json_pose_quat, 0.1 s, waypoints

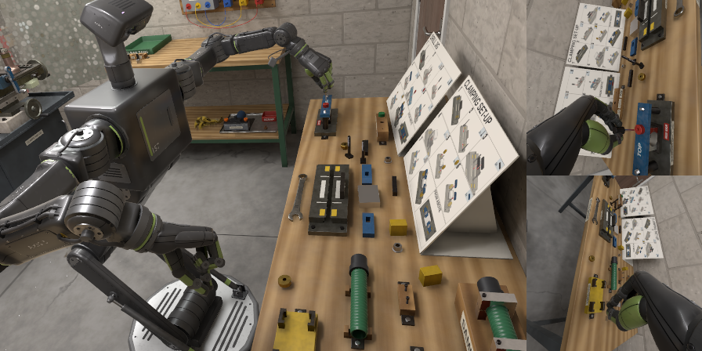R 452 -449 202, 35 -20 -91, 40 91 -4, 0, tips 14 37 123, 18 48 125, 6 44 68, -10 41 60, -22 40 55. L 434 509 157, 23 38 -90, -83 55 2, 7, tips 15 -36 124, 24 -57 125, 7 -58 125, -10 -42 56, -22 -42 51. Base. Camera 748 -837 703, -34 77 -54, 94 33 -12
{"right": {"position": [0.452, -0.449, 0.202], "rotation": [0.198, 0.198, 0.958, -0.062], "gripper": 0.000, "thumb": [0.014, 0.037, 0.123], "index": [0.018, 0.048, 0.125], "middle": [0.006, 0.044, 0.068], "ring": [-0.010, 0.041, 0.060], "little": [-0.022, 0.040, 0.055]}, "left": {"position": [0.434, 0.509, 0.157], "rotation": [0.196, -0.459, 0.859, 0.114], "gripper": 0.007, "thumb": [0.015, -0.036, 0.124], "index": [0.024, -0.057, 0.125], "middle": [0.007, -0.058, 0.125], "ring": [-0.010, -0.042, 0.056], "little": [-0.022, -0.042, 0.051]}, "base": [0.000, 0.000, 0.000]}

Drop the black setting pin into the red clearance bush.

{"right": {"thumb": [0.015, 0.040, 0.123], "index": [0.018, 0.050, 0.125], "ring": [-0.010, 0.042, 0.061], "little": [-0.021, 0.040, 0.055]}, "left": {"position": [0.434, 0.511, 0.149], "rotation": [0.176, -0.463, 0.863, 0.097], "gripper": 0.000, "thumb": [0.017, -0.049, 0.120], "index": [0.022, -0.051, 0.123], "middle": [0.006, -0.052, 0.122], "little": [-0.021, -0.041, 0.051]}, "base": [-0.001, -0.001, 0.000]}
